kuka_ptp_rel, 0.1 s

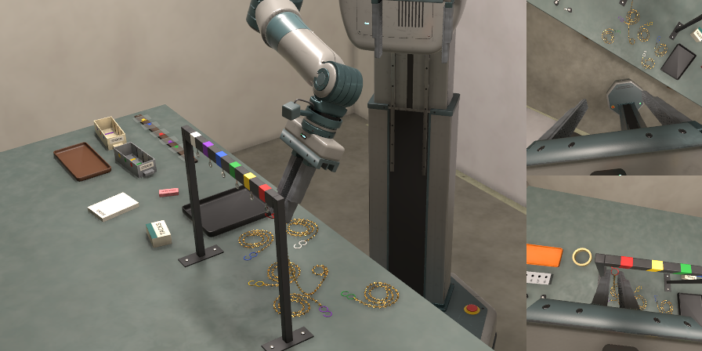R joints 95 -6 -108 41 -101 83 88, 843 -36 272, 33 -34 -88, -65 -76 5, 17. L joints 113 33 -85 125 116 -93 94, 429 110 436, 0 0 -100, 0 -100 0, 128. Torso joints 849. Camera 2126 477 1112, -81 -34 -48, -36 93 -6

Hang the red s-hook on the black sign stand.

R: PTP_REL {A1 0.16, A2 0.23, A3 0.03, A4 0.43, A5 0.03, A6 0.10, A7 0.15}
R: GRIP(11.6)
